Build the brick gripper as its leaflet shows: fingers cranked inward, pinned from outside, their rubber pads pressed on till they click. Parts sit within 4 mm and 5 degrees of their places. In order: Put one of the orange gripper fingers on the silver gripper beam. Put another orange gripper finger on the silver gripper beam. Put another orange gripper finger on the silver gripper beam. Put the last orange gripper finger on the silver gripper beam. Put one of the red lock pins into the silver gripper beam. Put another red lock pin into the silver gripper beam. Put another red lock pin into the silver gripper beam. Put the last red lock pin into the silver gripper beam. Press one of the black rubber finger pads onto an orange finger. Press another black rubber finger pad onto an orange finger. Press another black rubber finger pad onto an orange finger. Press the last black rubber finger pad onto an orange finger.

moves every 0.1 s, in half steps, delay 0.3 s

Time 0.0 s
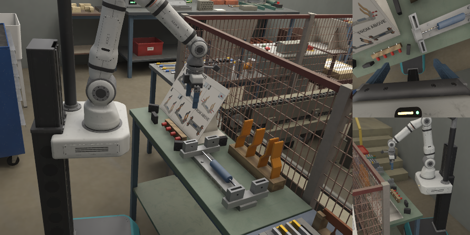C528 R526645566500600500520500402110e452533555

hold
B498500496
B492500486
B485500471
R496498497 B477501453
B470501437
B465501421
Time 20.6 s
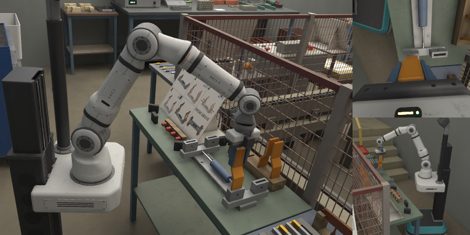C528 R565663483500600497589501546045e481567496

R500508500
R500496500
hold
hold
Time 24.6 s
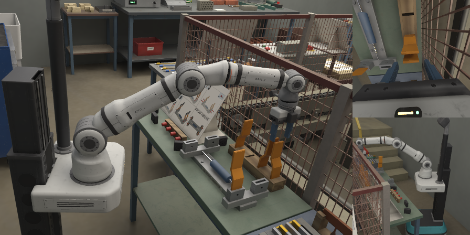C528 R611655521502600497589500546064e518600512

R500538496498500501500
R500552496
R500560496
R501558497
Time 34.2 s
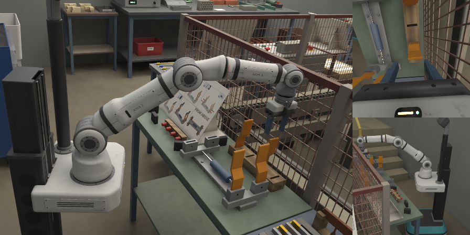C528 R608653526497600503589501546064e518599513

hold
R498510501
R498522501
R499538503
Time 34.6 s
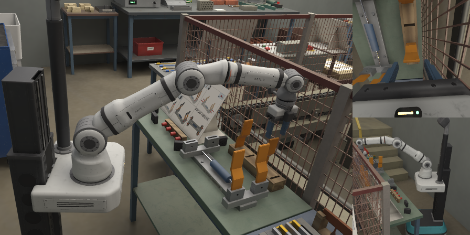C528 R608655526498600503589500546064e518599513

R499552503
R499560503
R498558501
R498544501
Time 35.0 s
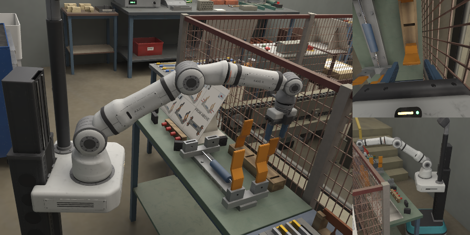C528 R608663527498600503589500546064e518600513

R498528501
R498512501
hold
hold
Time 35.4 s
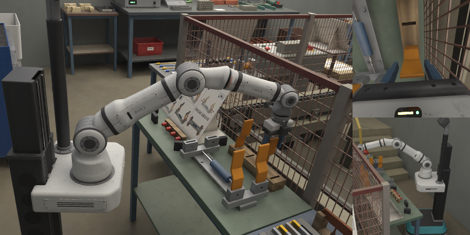C528 R608673527498600503589500546064e519601513

hold
R500500500
R500500500500500500460
R500500500500500500460
R500498500500500500460
R500498500500500500460
R500500500500500500460
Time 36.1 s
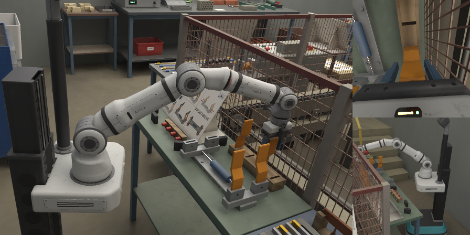C528 R608674527498600503589500546064e519601513

R497500499500500500490
R499494498500500500490
R499482498500500500490
R499462498
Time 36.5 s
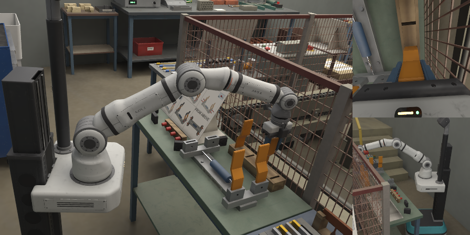C528 R608673527498600503589500546045e519601513

R501438497
R493436499
R478440504
R449448513
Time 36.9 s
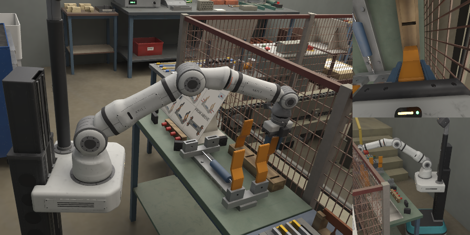C528 R608667527498600504589500546045e518600513

R416454524
R392462528
R380466532
R374472532
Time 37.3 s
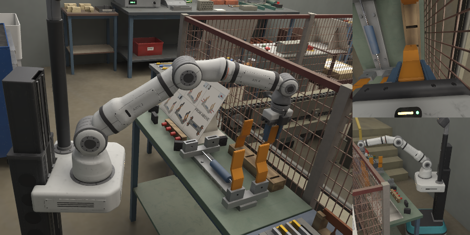C528 R598657529498600503589500546045e508588514

R372474533
R372472533
R374470532
R377468531500500500500
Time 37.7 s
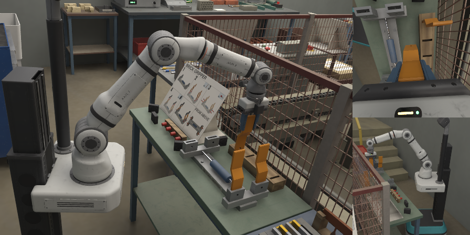C528 R572652536499600503589500546045e486570514

R382468531
R394476527
R415488522
R445500515
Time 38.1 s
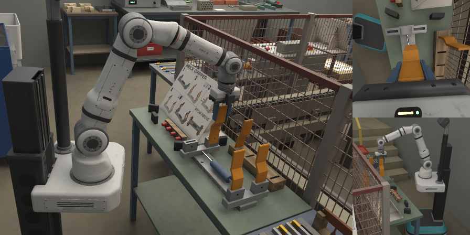C528 R545647543499600503589499546045e463560512

R473510508500500500500
R491512504
R498506501
hold
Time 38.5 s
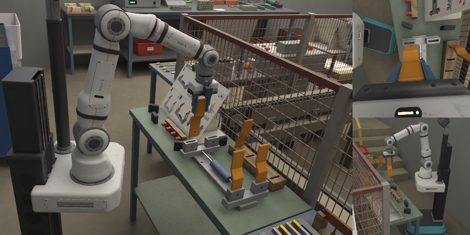C528 R532647546499600503589499546045e453558510

hold
hold
R500498500
R501502502501500502500
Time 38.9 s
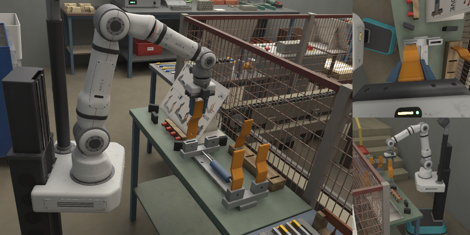C528 R532649546499600503589499546045e453558510

R501506502
R503508501
R500508500
R500508500501500502500
R499508503
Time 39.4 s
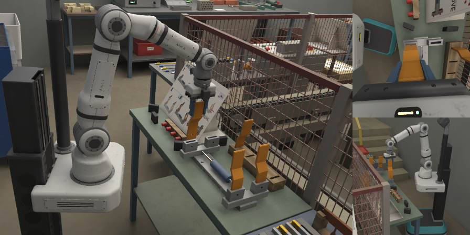C528 R532651546499600503589500546045e454558510

R500508500
R498508501
R497508499
R498508501
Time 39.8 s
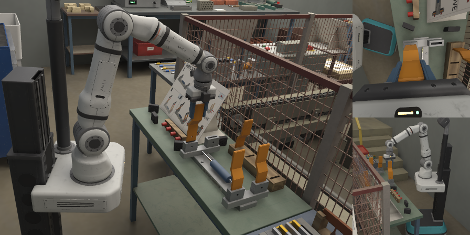C528 R533653546498600503589500546045e456559511

R500508500
R500506500
R500508500
R498508501
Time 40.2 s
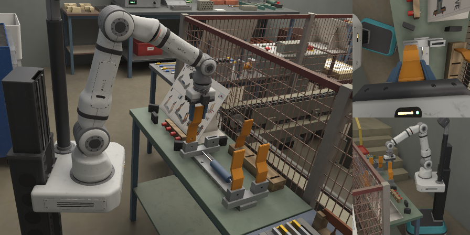C528 R532656546498600503589500546045e457559511

R498508501
R498508501
R498508501
R498508501
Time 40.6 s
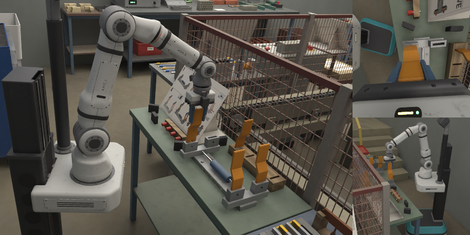C528 R532658546498600503589500546045e458559512

R498508501
R498506501
R500506500
R500508500
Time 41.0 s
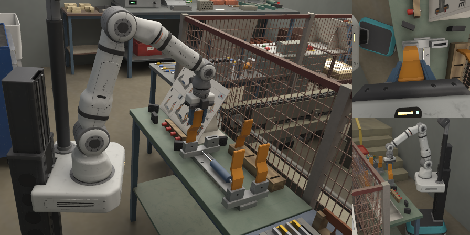C528 R532661546498600503589501546045e459559512

R498508501
R498508501
R498510501
R498508501
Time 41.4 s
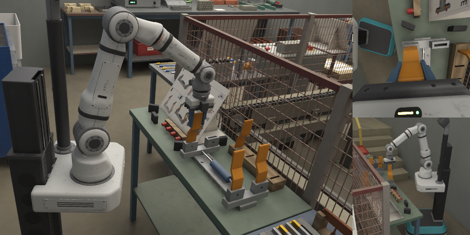C528 R532663546498600503589500546045e460560513

hold
R500496500
hold
hold
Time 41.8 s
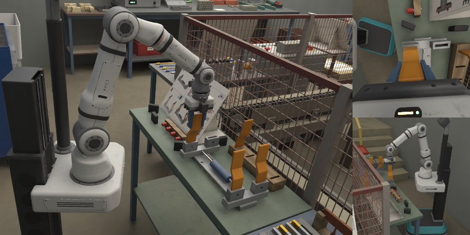C528 R532664547498600502589500546045e460560513

hold
hold
hold
R500500500500500500519
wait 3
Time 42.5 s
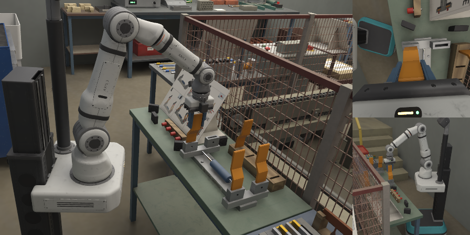C528 R532664547498600502589500546045e460560513

hold
hold
R501496497
R504488489
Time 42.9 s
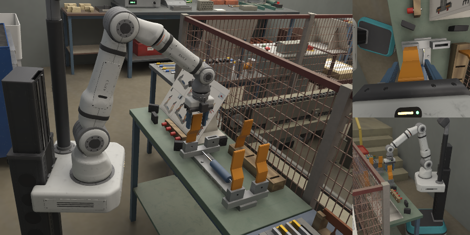C528 R532664547498600502589500546064e460560513

R510474478
R517462466
R528452461
R540444457
R555446468
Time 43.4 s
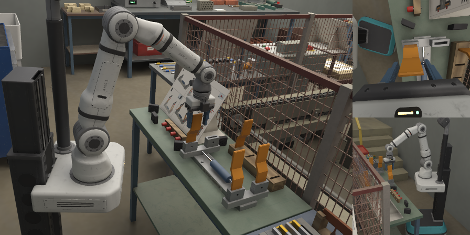C528 R534659542498600503589500546064e459559511

R574458488
R589476516500500500500
R602496543
R607506560
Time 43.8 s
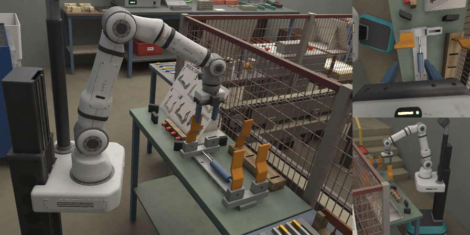C528 R544649536498600503589500546064e463560510

R608510567
R605512568502500499500
R603514569
R590518562
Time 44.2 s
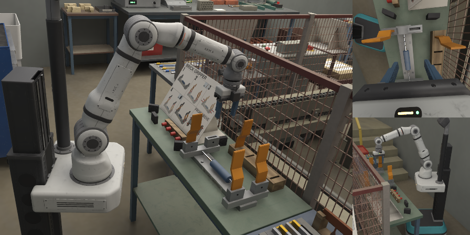C528 R565647545498600503589501546064e484570518

R571524549
R544526533
R521526517
R505522506
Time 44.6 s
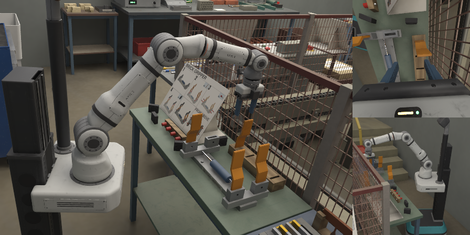C528 R587651560497600503589501546064e502585527

R500510500502500499500
hold
hold
hold
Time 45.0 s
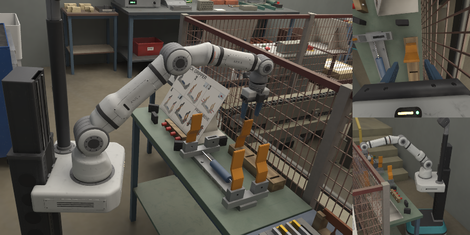C528 R590656562498600503589500546064e505589528

R500510500
R500522500
R500540500
R499552503
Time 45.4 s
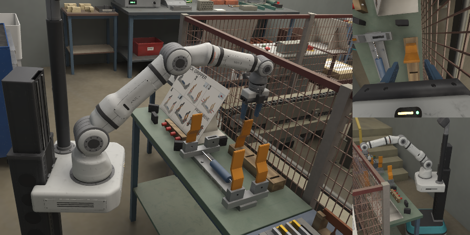C528 R590656562498600504589500546064e505589528

R499560503499500498500
R498558501
R498544501
R498528501
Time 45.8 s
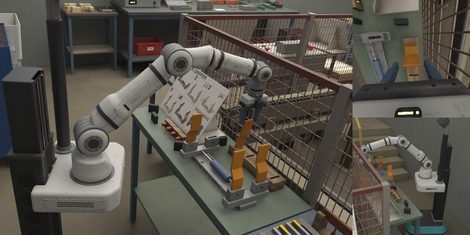C528 R590665562498600504589500546064e507590529

R498514501
hold
hold
R500498500500500500460
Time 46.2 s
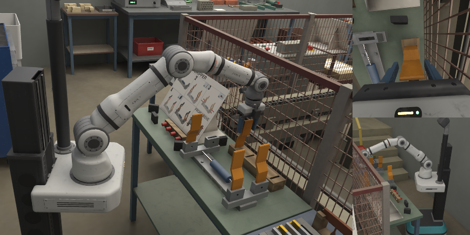C528 R590674563499600504589500546064e507591529

R500498500500500500460
R500500500500500500460
R500500500500500500460
R500500500500500500460
R499500498500500500490
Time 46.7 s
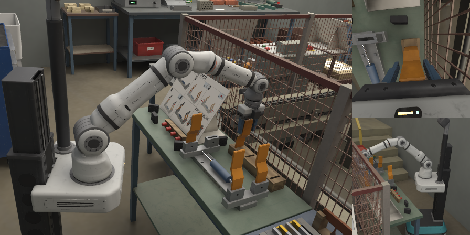C528 R590674563499600504589500546050e507591529

R499498498500500500490
R499488498500500500490
R499474498
R501450497
R499434498
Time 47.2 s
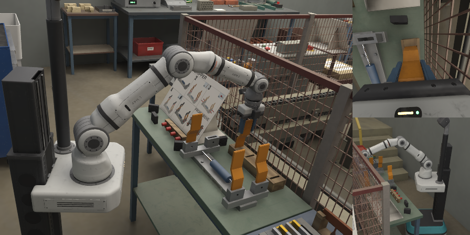C528 R590673563498600503589500546045e507591529

R488430499
R470428496
R439422491
R411424484
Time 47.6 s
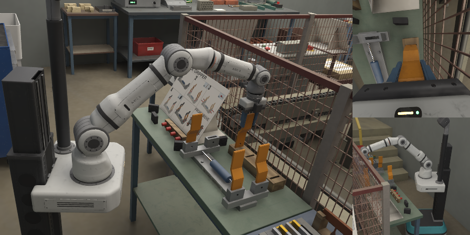C528 R589661562498600503589500546045e505588528

R394438485499500498500
R391458489497500499500
R407478495
R430494497
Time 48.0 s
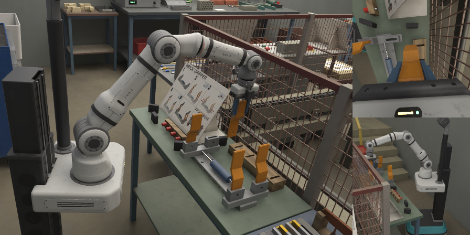C528 R569647559500600503589499546045e489574524

R462508500
R485516500
hold
R498502501
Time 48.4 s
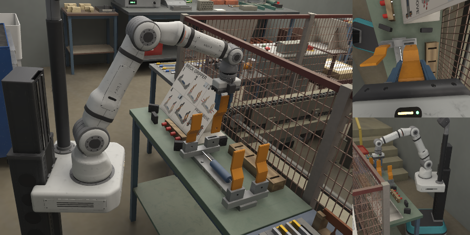C528 R557648559500600502589499546045e476567521

hold
hold
hold
R499500498
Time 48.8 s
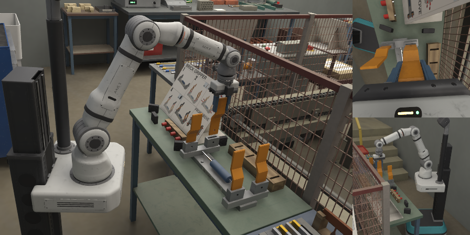C528 R557649559499600502589500546045e476567521

R499506498503500501500
R499508498
R499508498
R497506499
R498506501
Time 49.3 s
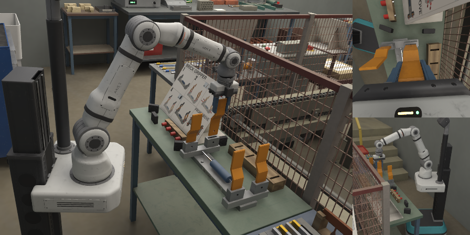C528 R557651559499600503589500546045e477567521

R498508501
R498508501
R499508498
R499506498
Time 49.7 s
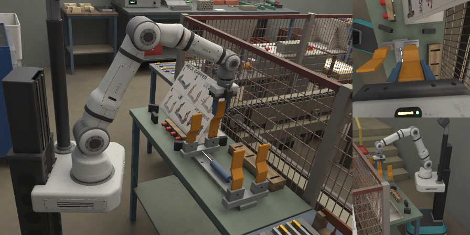C528 R557654559499600503589500546045e477567521

R500506500
R498506501
R498508501
R497508499
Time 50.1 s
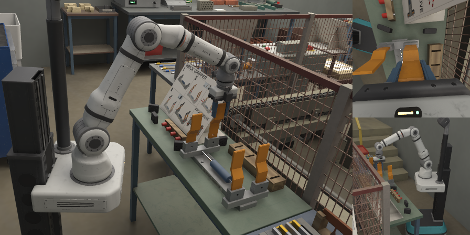C528 R557656559499600503589499546045e478567521

R500508500
R500508500
R498508501
R497508499
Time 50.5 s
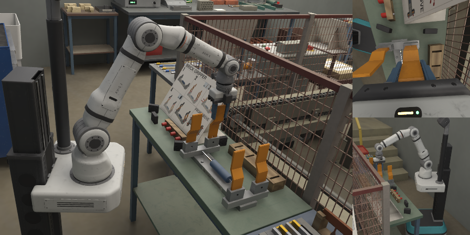C528 R557658559499600503589499546045e479568521

R497508499
R498508501
R498508501
R498506501
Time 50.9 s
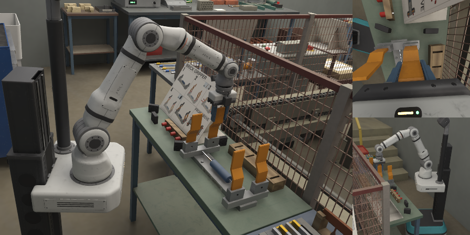C528 R557661559499600503589499546045e479568522

R497506499
R497508499
R497508499
R500508500
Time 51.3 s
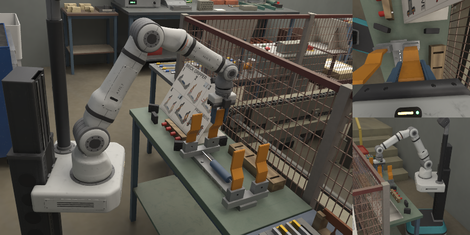C528 R557663559499600503589499546045e480569522

R500496500
hold
hold
hold
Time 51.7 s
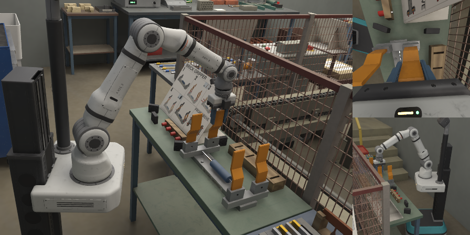C528 R557663559499600503589499546045e480569522

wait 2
R499500498500500500515
R497500499501500502514
hold
R500500500
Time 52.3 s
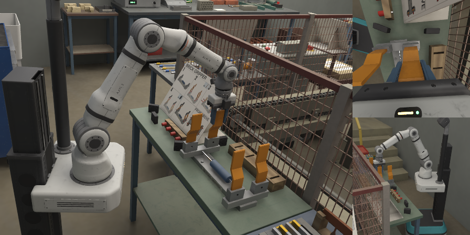C528 R557663559499600503589499546045e480569522

hold
R502494495
R507486486
R513472476
R517460466
